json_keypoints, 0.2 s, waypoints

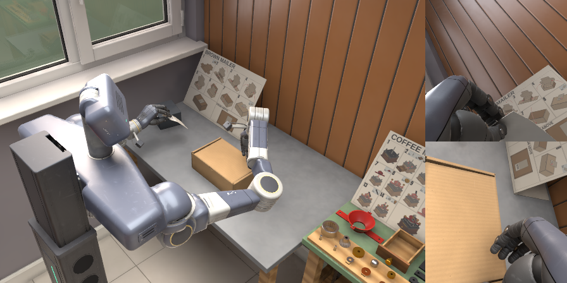R 611 -11 147, -13 -17 -98, 60 77 -21, 40, tips 14 19 124, 21 74 125, 4 74 126, -13 75 121, -28 77 109. L 553 390 161, 90 -9 -43, -42 5 -90, 0, tips 16 -42 123, 22 -52 126, 5 -54 126, -12 -49 121, -28 -49 110. Base. Camera -356 -803 1175, 56 56 -61, 71 -70 1
{"right": {"points": [626.0, 8.8, 264.5, 592.7, -34.4, 153.5, 628.6, 11.8, 140.9], "thumb": [14.5, 19.2, 124.4], "index": [20.8, 74.3, 125.1], "middle": [4.4, 74.0, 125.5], "ring": [-12.5, 75.1, 121.4], "little": [-27.9, 77.3, 109.1]}, "left": {"points": [445.4, 400.6, 212.3, 549.2, 390.3, 152.2, 557.7, 389.3, 170.3], "thumb": [15.6, -41.8, 123.5], "index": [21.8, -52.1, 125.6], "middle": [4.6, -53.7, 125.5], "ring": [-12.0, -49.4, 120.8], "little": [-27.9, -49.5, 109.7]}, "base": [0.0, 0.0, 0.000]}

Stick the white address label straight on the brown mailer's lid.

{"right": {"points": [626.0, 8.6, 264.6, 592.6, -34.8, 153.6, 628.8, 11.7, 140.9], "thumb": [14.6, 19.0, 124.4], "index": [20.7, 74.5, 125.1], "middle": [4.4, 74.1, 125.6], "ring": [-12.5, 75.7, 121.3], "little": [-27.8, 77.3, 109.1]}, "left": {"points": [443.6, 344.2, 213.3, 549.0, 336.6, 155.4, 557.3, 335.8, 174.2], "thumb": [17.4, -51.9, 120.1], "index": [20.7, -43.9, 122.4], "middle": [4.7, -50.1, 124.0], "ring": [-12.0, -49.1, 120.7], "little": [-27.8, -49.4, 109.7]}, "base": [0.1, 0.1, 0.000]}
